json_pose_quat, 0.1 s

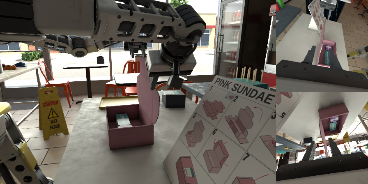R 561 -180 236, 1 69 -72, -100 1 0, 41. L 567 148 302, -2 -85 -53, -100 3 0, 40. Base. Camera 384 -688 357, 20 95 -25, 98 -21 -2
{"right": {"position": [0.561, -0.180, 0.236], "rotation": [0.267, -0.652, 0.659, 0.263], "gripper": 0.041}, "left": {"position": [0.567, 0.148, 0.302], "rotation": [0.347, 0.609, -0.627, 0.339], "gripper": 0.040}, "base": [0.000, 0.000, 0.000]}

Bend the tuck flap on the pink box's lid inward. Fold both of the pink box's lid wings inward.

{"right": {"position": [0.561, -0.181, 0.236], "rotation": [0.267, -0.652, 0.660, 0.263]}, "left": {"position": [0.568, 0.148, 0.301], "rotation": [0.346, 0.612, -0.624, 0.341]}}
